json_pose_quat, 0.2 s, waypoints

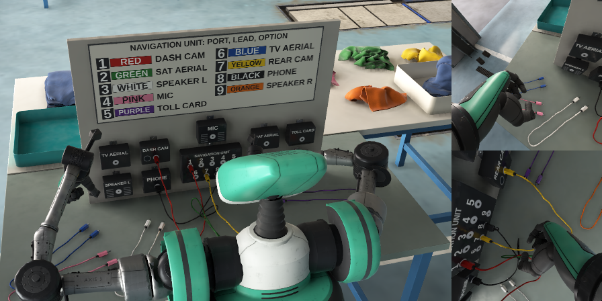R 547 -30 119, 43 67 -60, 2 -68 -74, 12, tips 18 28 106, 18 66 108, 6 44 75, -10 40 66, -22 39 60. L 459 397 247, 11 -41 -91, -61 -74 26, 12, tips 17 -28 107, 17 -66 108, 6 -44 75, -10 -40 66, -22 -39 59. Base. Camera -828 367 1272, 79 -23 -57, -25 -97 3
{"right": {"position": [0.547, -0.030, 0.119], "rotation": [0.395, -0.892, 0.080, -0.205], "gripper": 0.012, "thumb": [0.018, 0.028, 0.106], "index": [0.018, 0.066, 0.108], "middle": [0.006, 0.044, 0.075], "ring": [-0.010, 0.040, 0.066], "little": [-0.022, 0.039, 0.060]}, "left": {"position": [0.459, 0.397, 0.247], "rotation": [0.181, 0.926, -0.309, 0.118], "gripper": 0.012, "thumb": [0.017, -0.028, 0.107], "index": [0.017, -0.066, 0.108], "middle": [0.006, -0.044, 0.075], "ring": [-0.010, -0.040, 0.066], "little": [-0.022, -0.039, 0.059]}, "base": [0.000, 0.000, 0.000]}

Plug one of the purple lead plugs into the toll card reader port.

{"right": {"position": [0.516, -0.066, 0.128], "rotation": [0.352, -0.919, -0.008, -0.176], "thumb": [0.018, 0.027, 0.106], "index": [0.018, 0.065, 0.108], "little": [-0.021, 0.039, 0.060]}, "left": {"rotation": [0.180, 0.927, -0.309, 0.118], "thumb": [0.017, -0.028, 0.106], "index": [0.017, -0.067, 0.107], "middle": [0.006, -0.043, 0.075], "ring": [-0.010, -0.041, 0.066], "little": [-0.021, -0.039, 0.059]}}
